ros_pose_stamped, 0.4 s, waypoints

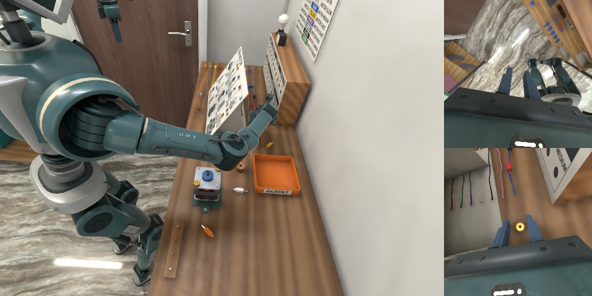R 677 -240 48, 51 44 -74, 67 -74 1, 34. L 360 299 324, 1 -1 -100, -27 -96 0, 23. Base. Camera -35 -644 687, 53 45 -72, 70 -71 7
right_pose: {position: {x: 0.6768, y: -0.2401, z: 0.0479}, orientation: {x: -0.870, y: -0.335, z: -0.339, w: 0.125}}
right_gripper: {position: 0.0338}
left_pose: {position: {x: 0.3596, y: 0.2994, z: 0.3242}, orientation: {x: 0.991, y: -0.136, z: 0.005, w: 0.003}}
left_gripper: {position: 0.0235}
base: {forward: 0.0000, left: 0.0000, turn_left: 0.000}

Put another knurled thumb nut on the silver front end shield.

right_pose: {position: {x: 0.6753, y: -0.2398, z: 0.0164}, orientation: {x: -0.870, y: -0.335, z: -0.338, w: 0.125}}
